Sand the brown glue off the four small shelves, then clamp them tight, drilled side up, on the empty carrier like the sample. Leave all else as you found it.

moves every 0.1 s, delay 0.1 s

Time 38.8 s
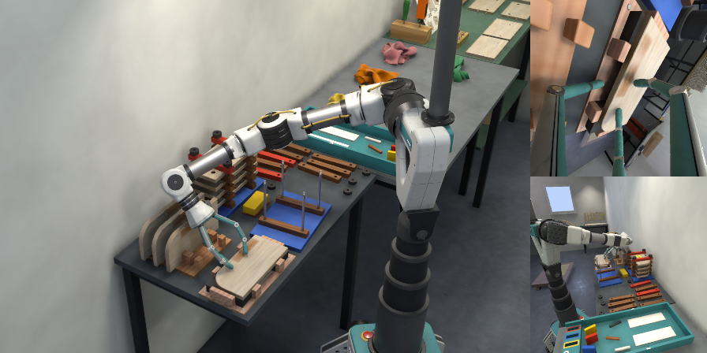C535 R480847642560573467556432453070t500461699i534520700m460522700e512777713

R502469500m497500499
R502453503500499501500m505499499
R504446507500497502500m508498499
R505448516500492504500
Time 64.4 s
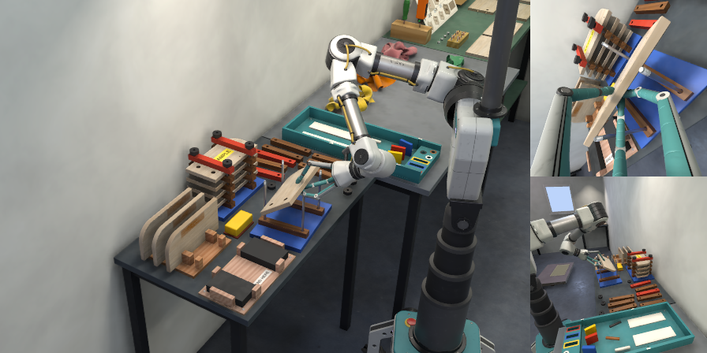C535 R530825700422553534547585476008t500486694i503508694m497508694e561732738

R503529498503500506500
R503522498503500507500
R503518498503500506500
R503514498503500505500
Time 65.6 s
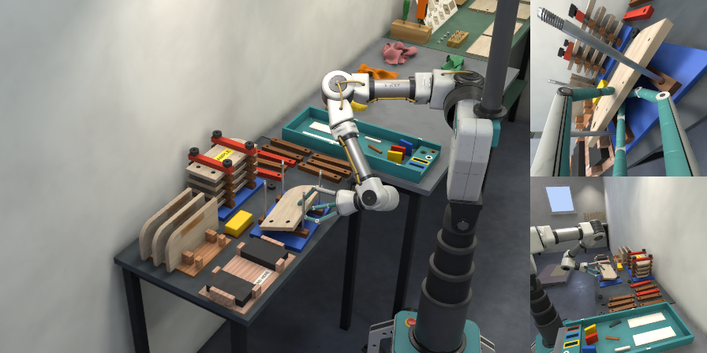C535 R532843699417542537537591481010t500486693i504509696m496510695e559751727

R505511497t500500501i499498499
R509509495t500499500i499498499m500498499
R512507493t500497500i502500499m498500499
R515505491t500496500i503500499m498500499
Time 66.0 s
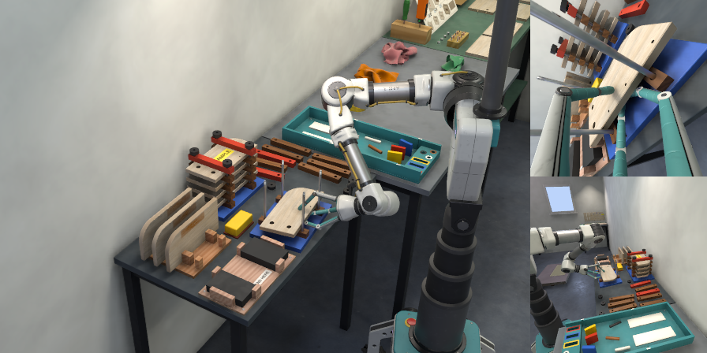C535 R533847698417542537537591481014t500483695i506510695m494510695e559755726

R518504490m498500499
R518501491t500501500
R516500492t500503500m499499500
R511499494t500504500i499500500m500499500
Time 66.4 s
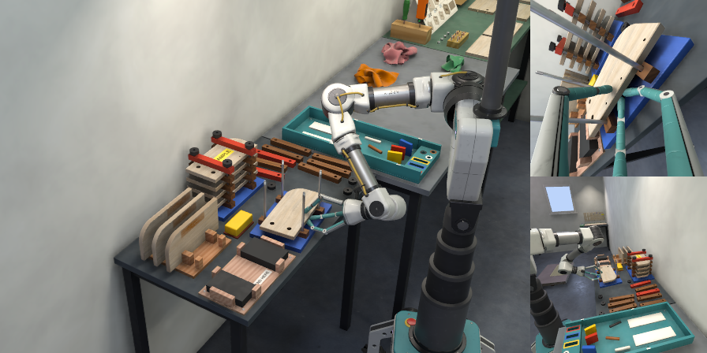C535 R539849696417542537537591481018t500481694i508510695m492511694e559759722

hold
Rt500504499m501500500
hold
Rt500504498
R502499498500500499500t500505498
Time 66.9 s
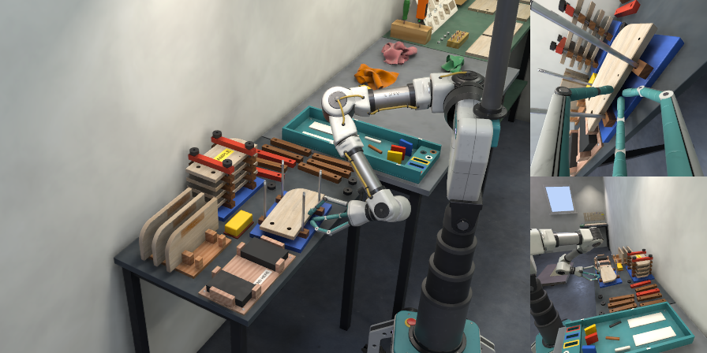C535 R541849695417542537537591481016t500482695i508510695m492510694e559760722

R506494496498501493500e499488507
R510488493495501486500
R512480492491502479500t500500501i502500501m498501501
R513475493488501474500t500493504i510503503m490503503
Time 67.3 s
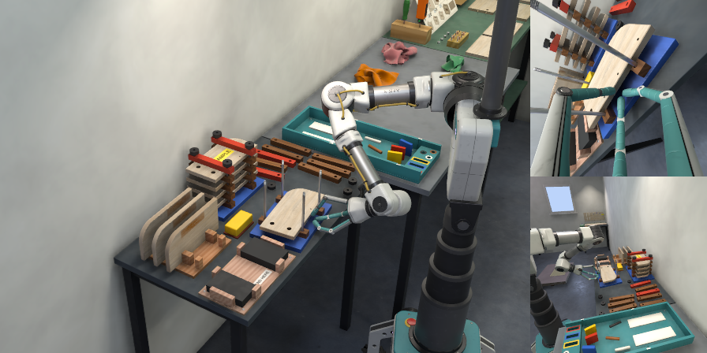C535 R544847693424555535549584476014t500487693i508510695m492510694e559754727

R511468497486501469500t500490505i512503504m488503504
R508462500484500467500t500490504i511503503m489502503
R505454501484500469500t500493502i507501502m493501502e530455579
R503447501486500474500t500496501e531460566
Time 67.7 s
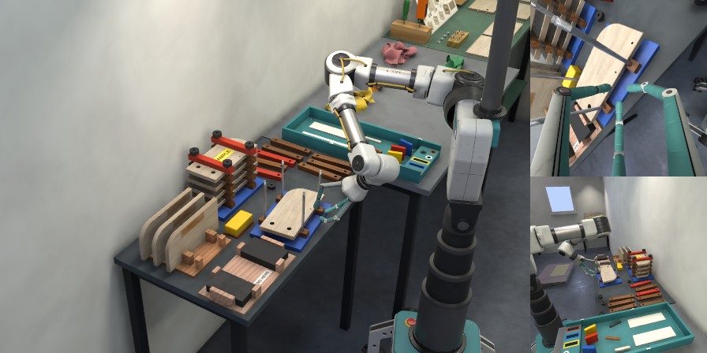C535 R549837692451584524576554464037t500475699i521514699m479513698e565738753

R501440500490500482500e528463547
R500436499494500490500i501500500e523466531
R499435500498499495500i501500500e520465522
R499439502500498498500
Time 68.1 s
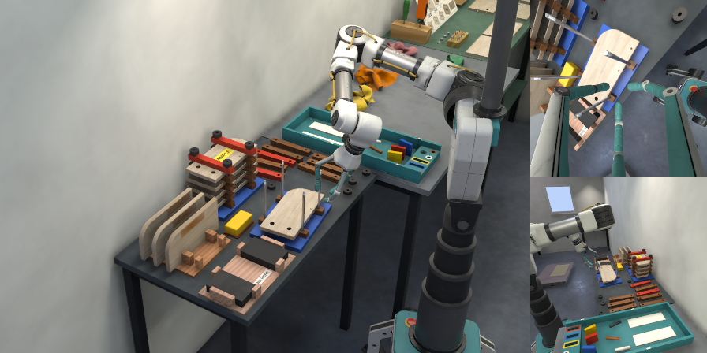C535 R550816692466593516583538460041t500473699i523513699m477513699e573725766

R495450510501495498500
R490465521501491498500
R483485536501485496500
R478502547502480495500
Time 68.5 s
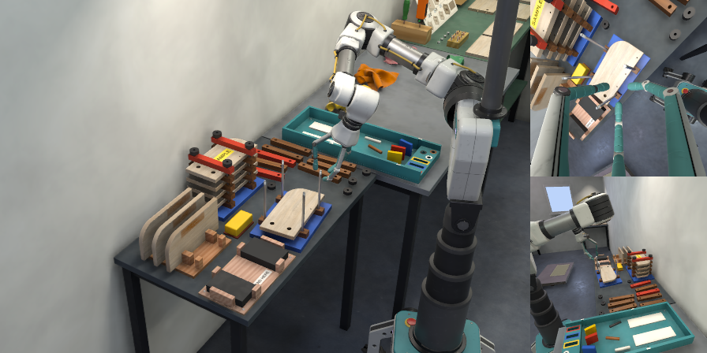C535 R547802698467593514588535469041t500473699i523513699m477513699e581719775

R475514553502477494500
R474520555503476494500
R473522556503475494500e539523541
R472524558503474494500e537523535
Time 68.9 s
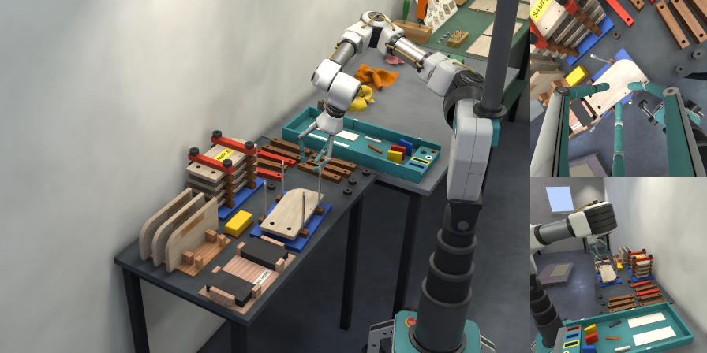C535 R537809717472596507596529495041t500473699i523513699m477513699e594728792

R471524559502474494500e534521529
R471524559502474494500
R471523557503474494500
R472522556503475495500
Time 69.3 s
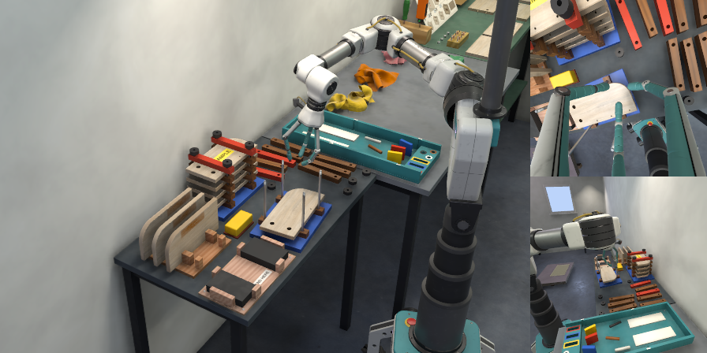C535 R527818738478598502594521526041t500473699i523513699m477513699e603735800

R473522556503474494500
R472523558503474494500
R471523558502473494500
R470524558502473494500
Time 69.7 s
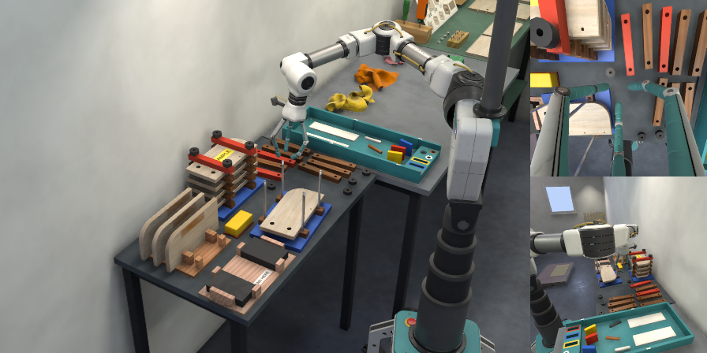C535 R517826758486599499583512554041t500473699i523513699m477513699e604741801

R470524558503473494500
R471524558503474495500
R475526551503475495500
R479528543503476495500
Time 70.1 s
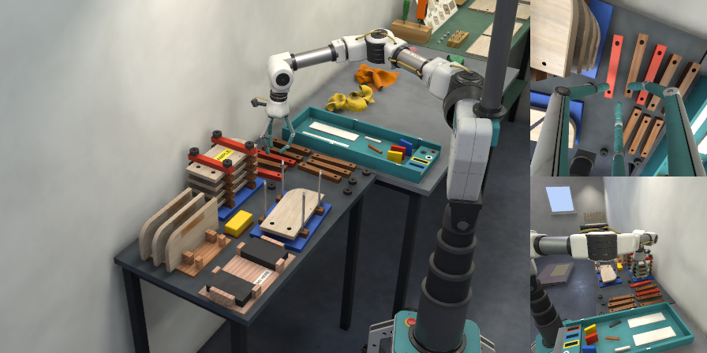C535 R507835778495600498563505577041t500473699i523513699m477513699e598747797

R485530530503479496500
R490528519502482496500
R495519509502488498500
R499509503
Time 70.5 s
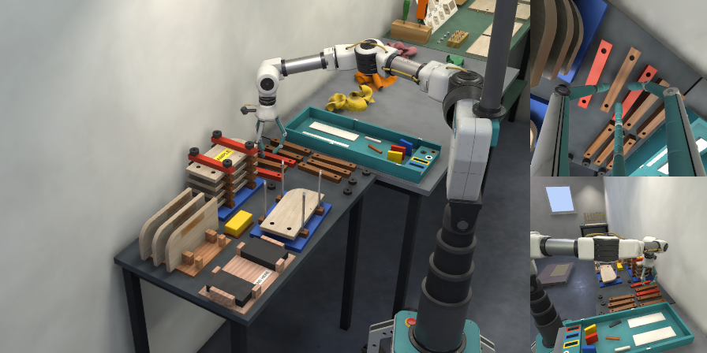C535 R503845786500600499544501590041t500473699i523513699m477513699e590753791

hold
hold
hold
hold
hold
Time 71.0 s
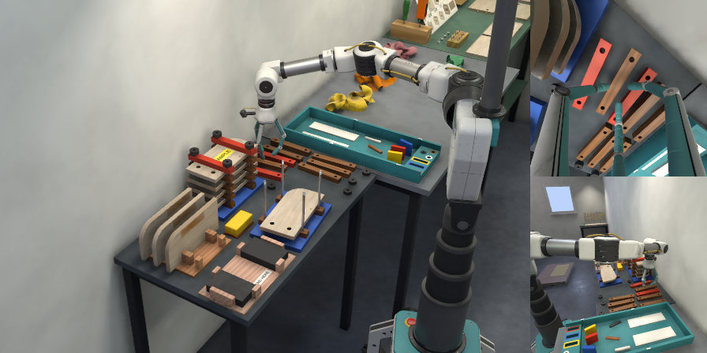C535 R503846787500600500543500590041t500473699i523513699m477513699e590753791

R500504499
R500511499
R500518499
R501520498t500502500i498499500m501499500e494510494
R501517498t500507500i493496500m506496500
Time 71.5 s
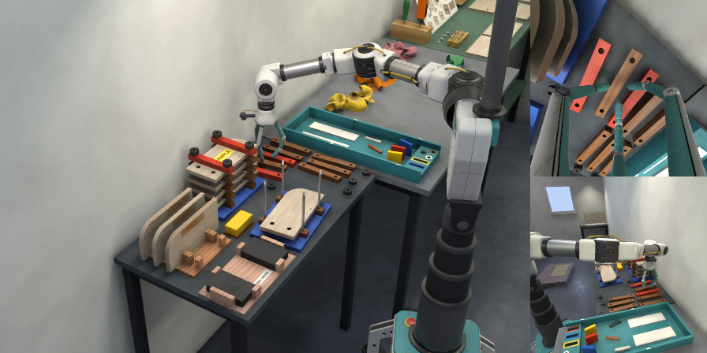C535 R502851787500600500543500590041t500473699i523513699m477513699e589756790

R501512499t500511500i490494500m509494500
R502506499t500510500i491495500m509495500
Rt500505498i494495497m505496498
R502500499t500512495i487489493m512490494
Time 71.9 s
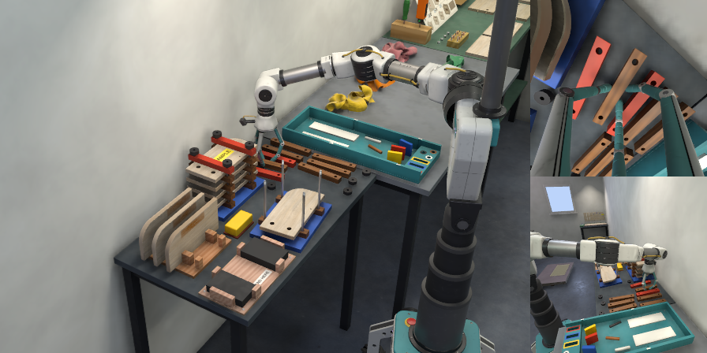C535 R502854787500600500543500590028t500479700i516511700m484511700e589756789

R501496499t500518493i481485490m518486491
R501483499i484486492m516487492
R501467499t500520494i482487493m517487493
R501449499
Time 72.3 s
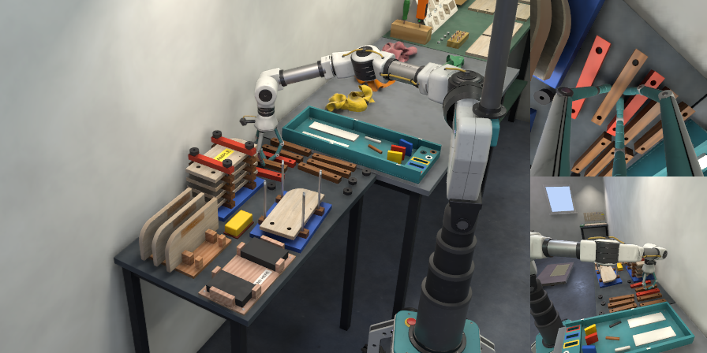C535 R502852787500600500543500590019t500478699i509510696m491510696e590754790

R501436499i486486494
R501430498i491486495m510487495
R502428497
R505435491
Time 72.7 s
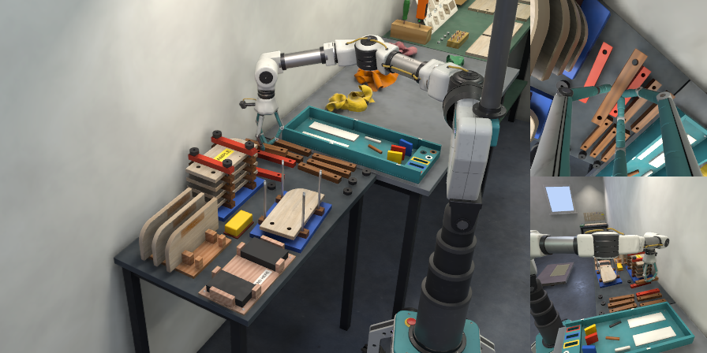C535 R502831787499600500543500590017t500478699i505510696m494510696e592744793

R510444481i492485495m510486495
R517459467500500499500
R523472454e511484507
R528482444i492484494m508485494
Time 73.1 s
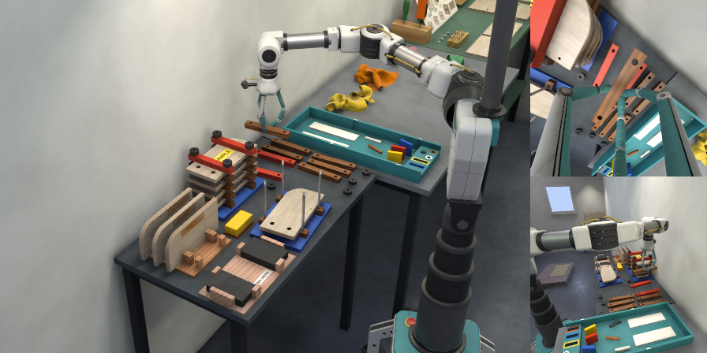C535 R506813780500600500543500590016t500478699i505509696m494509696e595736795

R531488438
R532490436
R533491436i489488494m511488494
R532491436
